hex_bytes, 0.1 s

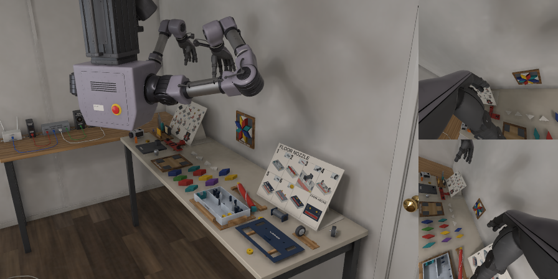R 37 297 1641, 0 100 0, 39 0 92, 96, tips 15 -12 123, 26 105 124, 5 106 125, -16 106 122, -40 102 103. L -113 299 2082, 0 100 0, -39 0 -92, 96, tips 15 12 123, 26 -105 124, 5 -106 125, -16 -106 122, -40 -102 103. Base. Camera 967, -1 35 94, 100 2 0

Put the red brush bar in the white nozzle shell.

8008008008008008000008008008008008008008008008008008008008008008008008008008008008000008008008008008008008008008008008008008008008007EA7F0824
